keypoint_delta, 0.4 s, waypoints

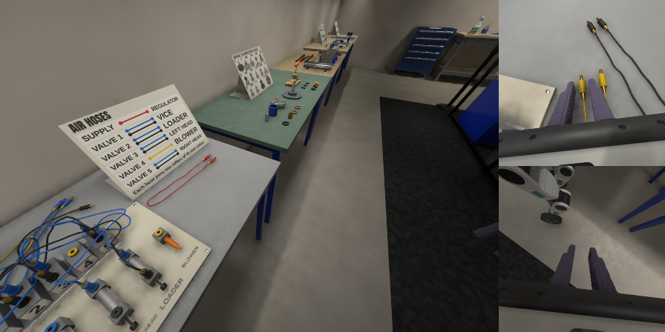R 458 317 125, -34 94 0, -2 0 100, 27. L -690 495 -70, -8 70 -71, -99 0 12, 27. Base. Head -1 44. Camera 512, 0 69 72, 100 0 0

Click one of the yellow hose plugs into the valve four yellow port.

R500500500 L500502500526500497473500503 B500500500
